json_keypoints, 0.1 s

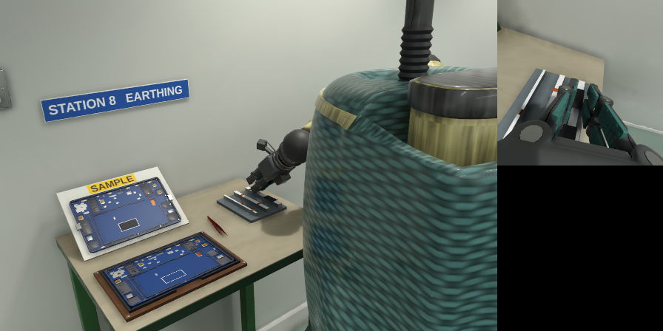R 594 68 856, 71 25 -66, 33 -94 -1, 19. Camera -479 442 1337, 89 -29 -35, -32 -95 -4
{"arm": {"points": [509.3, 37.9, 935.5, 588.0, 86.5, 856.6, 600.9, 49.3, 856.4]}}

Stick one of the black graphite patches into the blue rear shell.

{"arm": {"points": [506.4, 37.0, 938.4, 583.5, 88.0, 859.9, 596.7, 56.0, 859.7]}}
